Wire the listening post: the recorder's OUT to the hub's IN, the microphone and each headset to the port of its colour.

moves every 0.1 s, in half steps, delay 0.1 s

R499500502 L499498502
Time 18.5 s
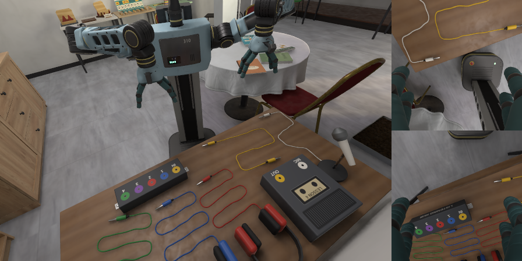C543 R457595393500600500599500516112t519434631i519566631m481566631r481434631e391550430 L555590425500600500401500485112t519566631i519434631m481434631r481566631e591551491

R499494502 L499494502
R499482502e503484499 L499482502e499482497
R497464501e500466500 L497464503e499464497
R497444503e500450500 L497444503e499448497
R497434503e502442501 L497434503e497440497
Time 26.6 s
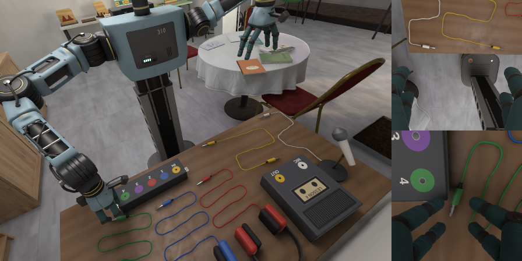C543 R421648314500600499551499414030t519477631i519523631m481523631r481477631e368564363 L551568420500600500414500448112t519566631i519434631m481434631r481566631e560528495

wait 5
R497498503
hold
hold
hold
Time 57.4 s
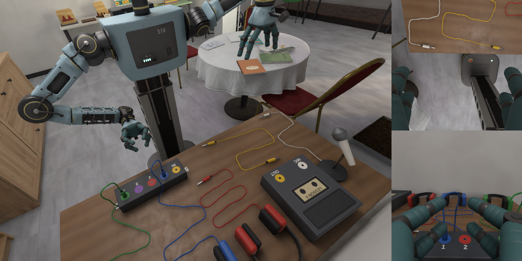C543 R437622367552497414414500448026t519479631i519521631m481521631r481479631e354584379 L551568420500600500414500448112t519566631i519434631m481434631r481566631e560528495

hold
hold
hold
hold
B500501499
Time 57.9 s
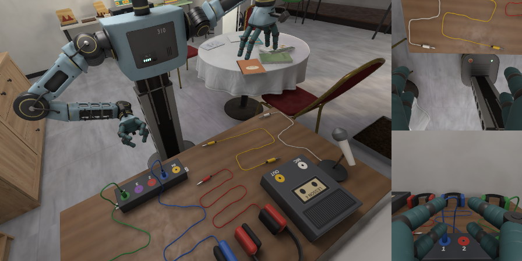C543 R437620368551498414414500449026t519479631i519521631m481521631r481479631e353583379 L551568420500600500414500448112t519566631i519434631m481434631r481566631e560528495

B499508494
B497522485
B496537474
R508496509 B495549466
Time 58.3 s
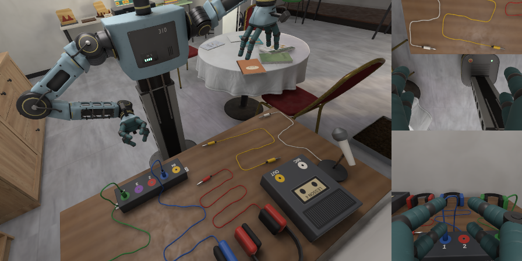C543 R438620372548497412412501452026t519479631i519521631m481521631r481479631e356583388 L554567420501600501412501452112t519566631i519434631m481434631r481566631e567528495

B494554463
B494554463
B495548466
B496538473
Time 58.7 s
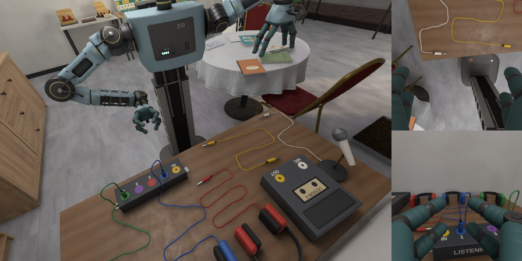C543 R447620387538497408407500462026t519479631i519521631m481521631r481479631e365583410 L569568422500600500408500461112t519566631i519434631m481434631r481566631e587528494

B497523484
hold
hold
hold
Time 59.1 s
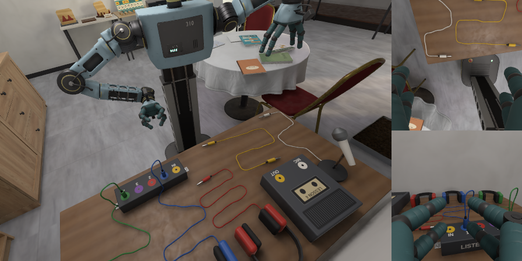C543 R449620390535497406406500465026t519479631i519521631m481521631r481479631e368583416 L572568422500600500407500464112t519566631i519434631m481434631r481566631e592528493

hold
hold
hold
hold
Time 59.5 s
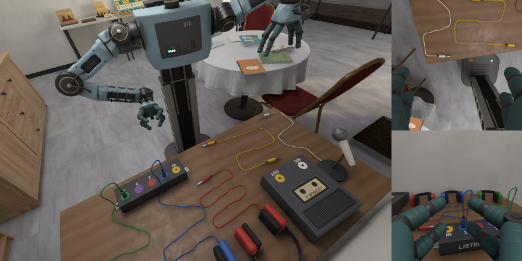C543 R448620390535497406406500465026t519479631i519521631m481521631r481479631e368583416 L571568421500600500407500464112t519566631i519434631m481434631r481566631e592528493

hold
hold
R508510491498492503500
R522520481493482507500
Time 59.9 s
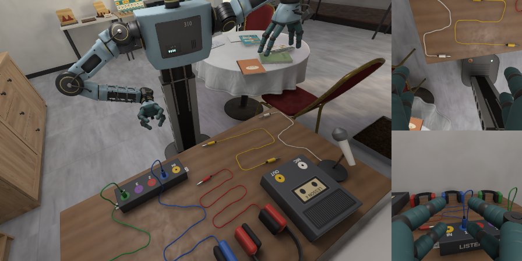C543 R449620390535497407406500465026t519479631i519521631m481521631r481479631e368583416 L571568422500600500407500464112t519566631i519434631m481434631r481566631e592528493

R538536467490468512500
R551546457489458517500
R564554448492446523500
R574558443495440530500
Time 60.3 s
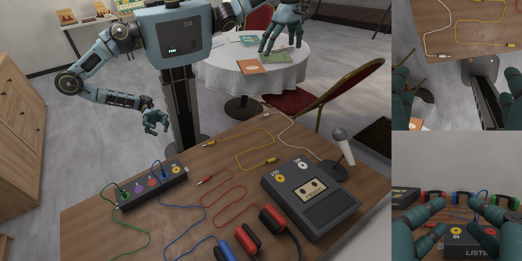C543 R457627383554496416416490446026t519479631i519521631m481521631r481479631e369582414 L571568422500600500407500464112t519566631i519434631m481434631r481566631e592528493

R581558445496436536500
R583556449497434541500
R583550451500436545500e526476460
R584546454500438548500
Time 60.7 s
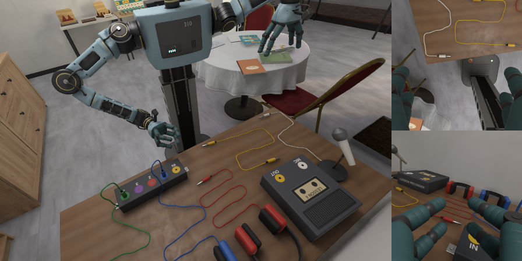C543 R469635376578505437440476424026t519479631i519521631m481521631r481479631e371580410 L571568422500600500407500464112t519566631i519434631m481434631r481566631e592528493

R585540457503440552500
R586536462503442554500
R586532462503448559500
R584528461502452563500
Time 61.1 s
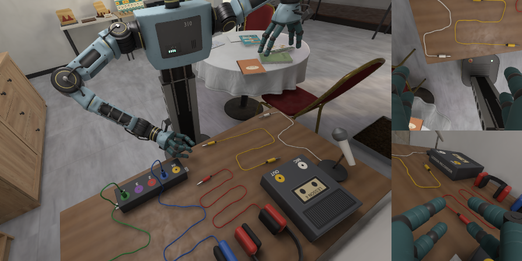C543 R484643370589529466477465409026t519479631i519521631m481521631r481479631e377577403 L571568421500600500407500464112t519566631i519434631m481434631r481566631e592528493

R583522460503458566500e582490446
R575516458503466569500e592496450
R560512455504472571500e600488452
R545510453505478574500e611476453
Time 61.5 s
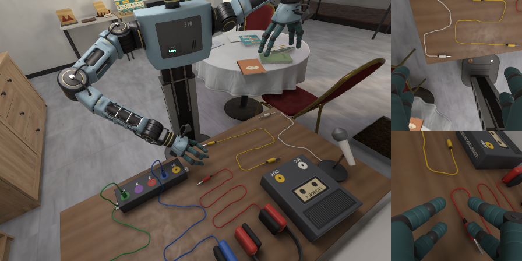C543 R498648363576564488515464408026t519479631i519521631m481521631r481479631e394574392 L571568422500600500407500464112t519566631i519434631m481434631r481566631e592528494

R531508456505480574500e624466456
R521506459506480575500
R513504465506480575500
R505504470505482574500
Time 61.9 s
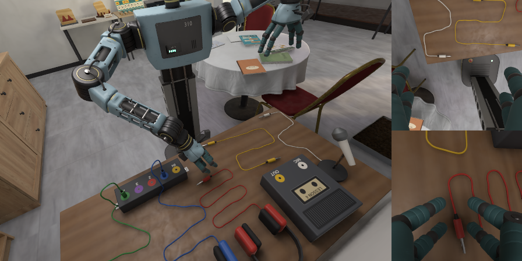C543 R502650355545589497538478410026t519479631i519521631m481521631r481479631e414569386 L571568422500600500407500464112t519566631i519434631m481434631r481566631e592528494

R501506479504484567500
R497512486503486559500
R496516495501488546500
R496516500500492533500
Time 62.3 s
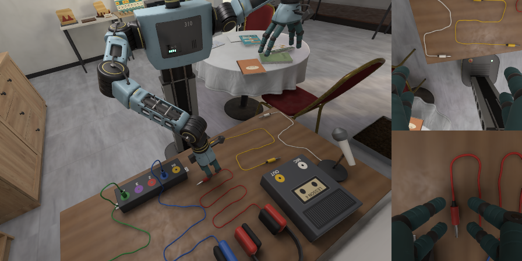C543 R502652352512599502550495414026t519479631i519521631m481521631r481479631e433569387 L571568422500600500407500464112t519566631i519434631m481434631r481566631e592528494

R496512502500494522500
hold
hold
hold
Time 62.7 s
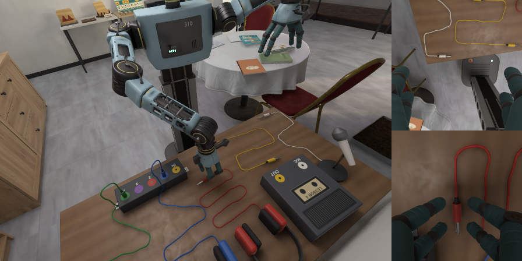C543 R502653352503600502553500415026t519479631i519521631m481521631r481479631e439570388 L571568422500600500407500464112t519566631i519434631m481434631r481566631e592528494

hold
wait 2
R501522503
R504542505498498499500
R503552507
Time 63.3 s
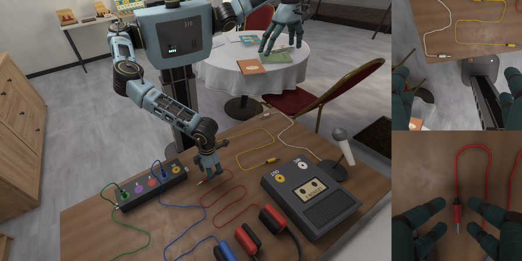C543 R502655352503600502553501415026t519479631i519521631m481521631r481479631e439570389 L571568422500600500407500464112t519566631i519434631m481434631r481566631e592528494

R502546504t500505500i500495500m500495500r500505500
R499538502500498500500
R498528503t500505500m500495500
R496518502t500505500i500495500m500495500r500505500
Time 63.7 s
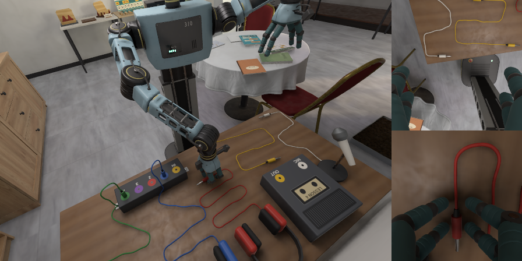C543 R503663353503600502554501416017t519484631i519517631m481517631r481483631e444576392 L571568422500600500407500464112t519566631i519434631m481434631r481566631e592528494

Rt500505500i500495500m500495500r500505500
Rt500505500i500495500
R496508502501500498500t500505500i500495500m500495500r500505500
Rt500505500i500495500m500494500r500500499
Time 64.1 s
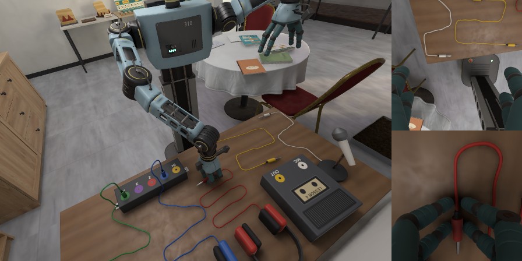C543 R503663353503600501554500416006t519490631i519512631m481515631r481486631e444577392 L571568422500600500407500464112t519566631i519434631m481434631r481566631e592528494

Rt500505500i500495500m500499500r500500499
R495508504t500504500i500495500r500500499
Rt500505500i500495500r500500501
Rt500506500i500494500r500499501
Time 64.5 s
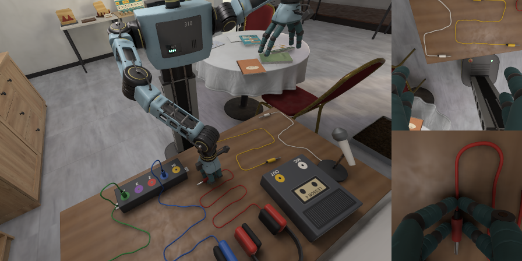C543 R503664352503600501554499416000t519494632i519508632m481515631r481486631e444577392 L571568422500600500407500464112t519566631i519434631m481434631r481566631e592528493

Rt500506499i500493499
Ri500492499
Rt500514493i500479490m500482493r500517493
Rt500525485i500465476m500467481r500533481
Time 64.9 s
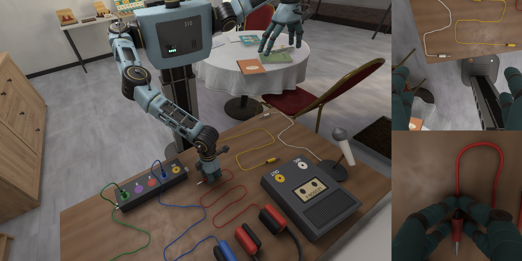C543 R503663353504600502554499416000t519495633i519508633m481515631r481485631e443577392 L571568422500600500407500464112t519566631i519434631m481434631r481566631e592528493

R495504504t500532476i500455461m500458468r500542468
R495494504
R495478504i500457462m500460469
R496454502e487466487
